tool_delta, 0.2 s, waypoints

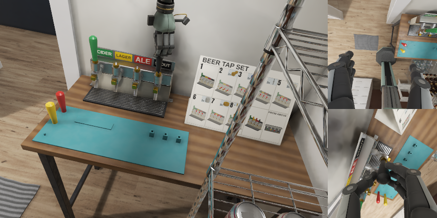R 32 383 768, 0 100 0, 36 0 -93, 26, tips 0 -20 145, 23 15 145, 0 24 147, -23 16 146. L -573 128 760, 0 100 0, 98 0 -17, 126, tips 0 76 145, 23 -74 147, 0 -74 147, -23 -74 147. Base. Camera 671, 8 66 75, 99 -12 0

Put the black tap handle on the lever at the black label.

R500500505500500500485t500504499i500501500m500493498r500501500 L500500500500500500500 B500500500
